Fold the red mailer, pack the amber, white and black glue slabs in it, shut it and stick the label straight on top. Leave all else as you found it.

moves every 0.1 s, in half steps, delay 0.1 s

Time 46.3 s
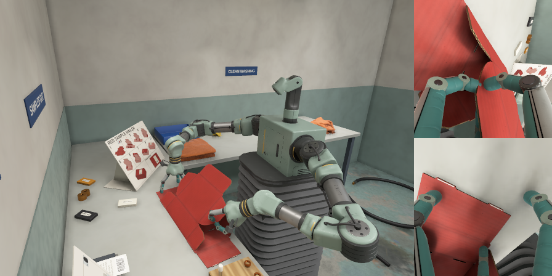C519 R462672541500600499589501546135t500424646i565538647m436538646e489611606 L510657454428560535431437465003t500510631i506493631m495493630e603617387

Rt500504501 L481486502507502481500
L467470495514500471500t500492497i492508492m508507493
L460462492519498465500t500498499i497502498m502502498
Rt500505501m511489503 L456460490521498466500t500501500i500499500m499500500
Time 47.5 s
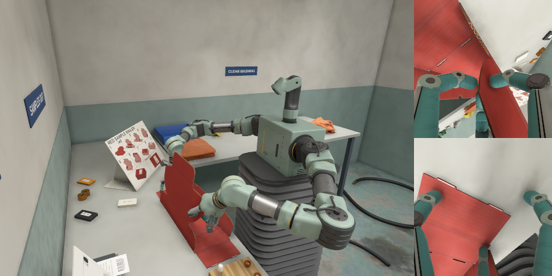C519 R461672541500600499589501546135t500425646i565538647m435538646e489611606 L496646448454573550416483449020t500520632i515490632m487490632e586608388

L459486483522490473500t500509502i505498501m493498501
L459490483528490474500t500505500
L458492482533490473500t500505499i505498500m495498500
Rt500507502m512486504 L457494484536488475500t500505500i506497500m494497500
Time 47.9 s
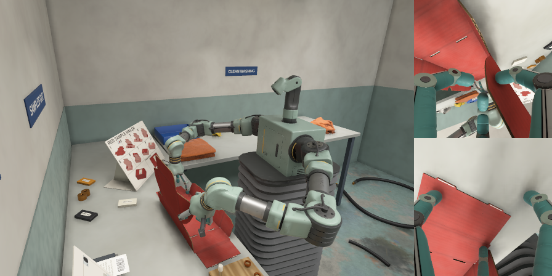C519 R461672541500600499589501546135t500425646i565538647m435538646e489611606 L489643445463572558418504443035t500529633i520488633m480488633e578608390

L457494484536488475500t500501500
L461496484535488477500t500499500i503498500
L474498490
L487498496512496493500
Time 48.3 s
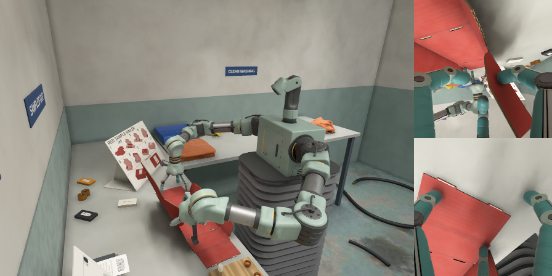C519 R461672541500600499589501546135t500425647i565538647m435538646e489611606 L483642443468563571424527441044t500531633i525485633m475486633e571610393

Rt500508502m513485504 L496498500504498497500
hold
hold
hold
Rm513484504
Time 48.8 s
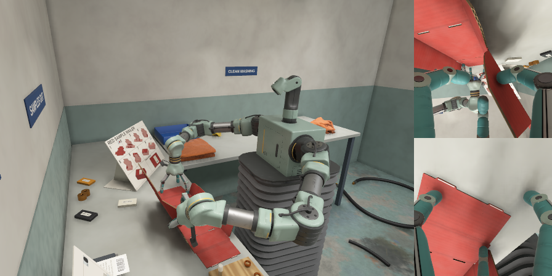C519 R461672541500600499589501546135t500425647i565538647m435538646e489611606 L482642442469562572425531441044t500531633i526485633m474485633e570611394

L497500501
L496502500
Rt500509502
hold
Rm514483505
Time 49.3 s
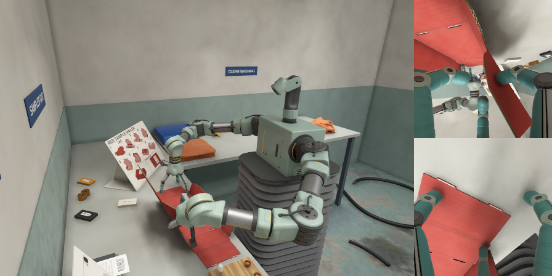C519 R461672541500600499589501546135t500425646i565538647m435538646e489611606 L482643442469562572425531441044t500531633i526485633m474485633e570611394

hold
Rm514483504
Rt500509502 L500498500t500502501i502499500m498499500
R501530503m514482504 L502496486504498497500
R499530502t500510502 L505494467505496494500t500503502i504498503m496498503
R496530500m514482503 L510496456503494493500m496498503
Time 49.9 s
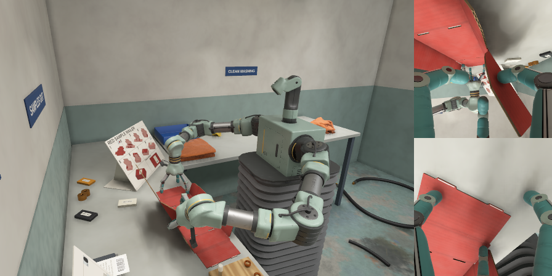C519 R461672541500600499589501546134t500425646i565538647m435538647e489610606 L482643441469562572426532441047t500532634i527484633m473485633e570611394

R494530499 L513498455496494494500t500502502i503498503m497498503
R494530499 L518504462482494496500t500504504i504498504m496498504
R494530499 L520510467468494498500t500503503i502499503m498499503
R494532499t500505502m513483503 L524518474457496497500t500505506i505497506m496497506
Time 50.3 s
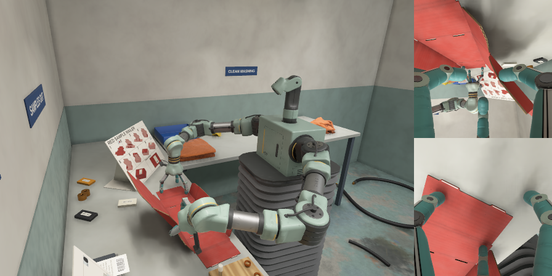C519 R460671540499600499589501546130t500429647i565538647m436537647e488610605 L484643433468565569429531437056t500535637i531482637m468482637e572610393

R492532498t500503501 L524524478453496497500t500502502i501499502m499499502
R492532498t500501501 L521528483450496498500t500505507i505497507m495497507
R491532500t500498501m511485503 L517532488450496498500t500501501i501500501m499500501
R491532500t500496500 L510530494452498499500t500507505i506497505m495497505
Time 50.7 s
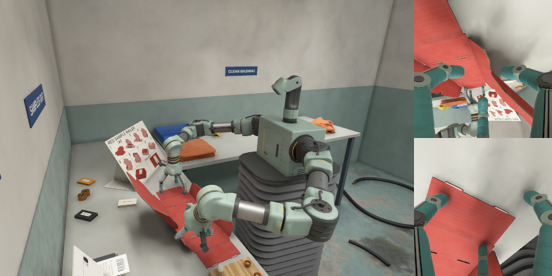C519 R459671540499600499589501546125t500434648i565538647m438535647e488610604 L489647429467582548431514429065t500540643i536479643m464479643e576605391

R489534499t500493500m509487503 L506528501452498499500t500501500i501500501m500500501
R489534499t500490499 L501526507452498499500t500508503i506496503m494496503
R492534498t500492499m508490502 L498524510452496499500t500502502i501499502m498499502
R494532499t500492499m508491502 L497524512452496499500t500508502i506496502m493496502
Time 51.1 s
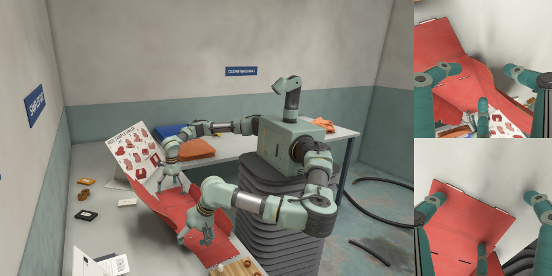C519 R457671539500600499589501546127t500430648i565538647m438533648e488610603 L490653428467592523432494427074t500545645i540477646m461477646e575602391

R492534498m507492502 L497524512452496499500t500500501i500500501m500500501
R490532498t500492498 L493526514450498498500t500507500i506496500m494496500
R490532498m507492503 L491524518450498498500t500503500i503498500m497498500
R490532498m506491503 L489524523450498498500t500508500i507496500m493496500
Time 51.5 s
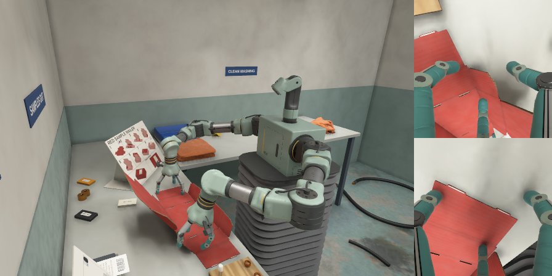C519 R456671539501600499589500546133t500424647i565538647m437536647e487610602 L489657429468595496433474430084t500550647i543475647m457475647e569599393

R492530498 L489524528453496500500
R494530499t500498500 L490516522467498500500
Rt500499500m507488503 L494508513480498499500
Rt500500501m507487503
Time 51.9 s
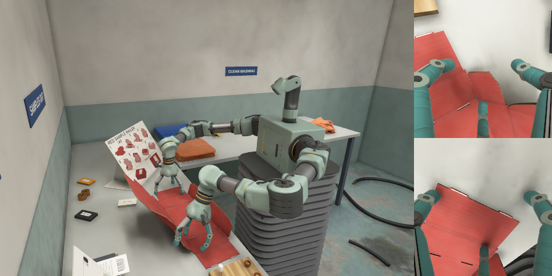C519 R455672538501600499589499546136t500423646i565538647m436540647e487610600 L488661432468591473434458438096t500556647i549472647m451472647e557596400

Rm507486503
Rt500501500
Ri499499500m505489502
R502518501t500505501i494497501m506492502 L501504503504500497500t500502500i502499500m498499500
R505498503t500509502i489494502m511490503 L509512509509500491500
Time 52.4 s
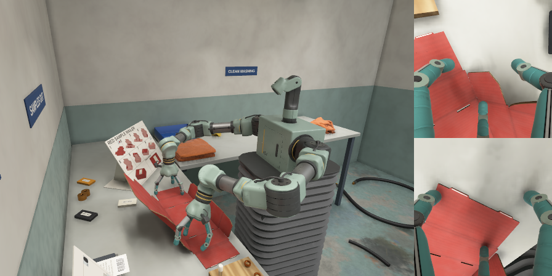C519 R455672538501600499588499547135t500424646i565537647m436540646e487610600 L488661432469590471434457438097t500556647i549472647m451472647e555595401

R510488507510502502500t500508502i492495502m509492503 L515520514516498485500t500503500i503499500m497499500
R520490514508496502500t500506501i498498501m506494502 L519524516518498480500
R523502517505492503500t500504501 L522522519520498481500t500503500i502499500m498499500
R520518514t500501500i503502499m501499500 L524522520518498480500
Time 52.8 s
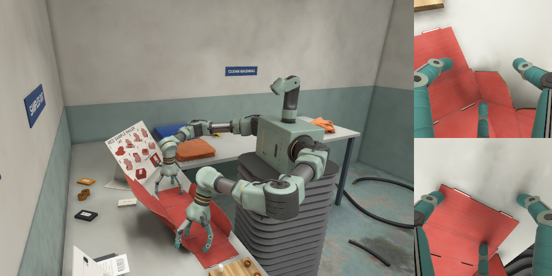C519 R455671539501600502588498547121t500428647i556532649m440535648e487608601 L489664433475594477432466435102t500559647i551471647m449471647e556597401

R512528508m501500500 L517518524517498484500
Rt500498500i504503499m499504500 L504512533509498491500
Ri504502499 L496504540500496500500t500502500i502498500m498498500
Rt500498500 L502498543491490509500e468496525
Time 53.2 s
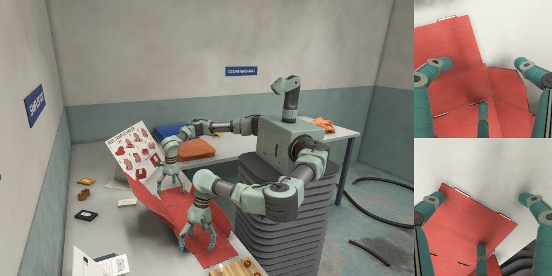C519 R457671540500600501587499549123t500429647i559534648m438531647e487609603 L492668437485598486430479432105t500561647i552470647m448470647e555599402

Rm499505500 L512494541486482511500t500504500i504497500m496497500
Ri502501500 L514494540486474511500m497498499
L515496538487472509500t500504499i504498499m496498499
Rt500498500m500502501 L518496537486474511500
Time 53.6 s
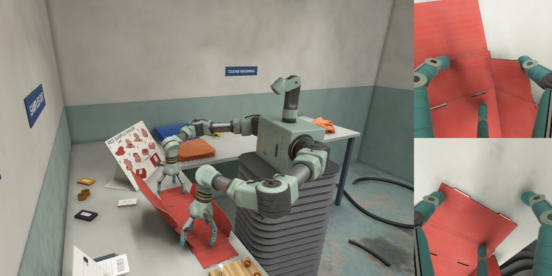C519 R457671540500600500587500549128t500428647i562536647m436535646e488609604 L493667444481596479437472427114t500567647i555468647m445468647e550598405

R505524503 L520496532486478511500t500502500i503498500m497498500
L520500527484480510500i502499500
L516506518487484509500e468486529
L510516511490490506500e475488526
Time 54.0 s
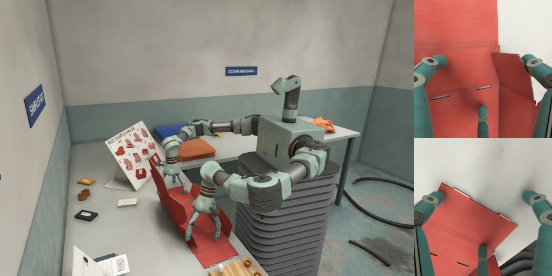C519 R457671540499600500587501549131t500428647i564537647m435537646e488609604 L496667449479593468450462422122t500571646i559466647m441466647e545598410

R505514503t500504501i494496501m509496502 L506520505t500498501
R504494502t500509501i488493501m514493502 Lt500497501
R504478502504498497500t500519501i476486501m527486502 Lt500496501i500498500
R501468498495494497500t500530500i466481497m539479499 L501514498t500495501
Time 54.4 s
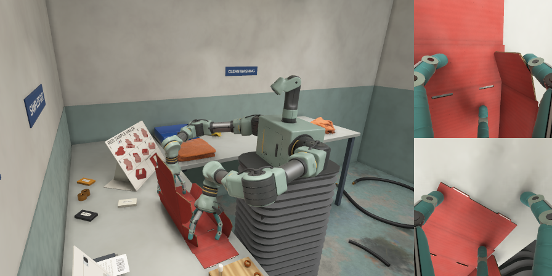C519 R457671541499600500587500549127t500427647i559534648m435536646e488609604 L497668451478591464455458421122t500572646i560468646m441467647e542595413

R498466495482490496500t500529498i465480494m538479495 Li499496500
R494470490471486495500t500490498i515509498m486508498 Lt500495501i499495501
R488478483466482493500t500482499i524514500m476514500 Lt500495501i498495501m498498500
R483482476463482494500 Lt500495501i498494501
